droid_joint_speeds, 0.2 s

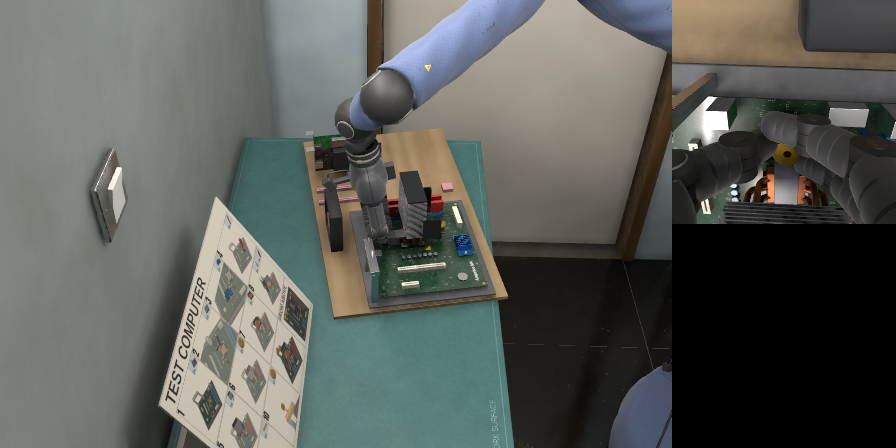R joints 121 1 -130 68 -71 51 -130, 878 36 863, -16 0 -99, 17 -98 -3, 0, tips 0 -15 175, 15 -7 170, -15 18 178. Torso joints 425. Base. Camera 830 1218 1939, 8 -74 -67, -100 -9 -3

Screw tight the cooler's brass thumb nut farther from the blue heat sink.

[0.00, 0.00, 0.01, 0.01, 0.00, -0.01, 0.02, 1.00, 0.000, 0.000, 0.000, 0.000, 0.000, 0.000, 0.000, 0.000, 0.000, 0.000, 0.000, 0.000, 0.00]
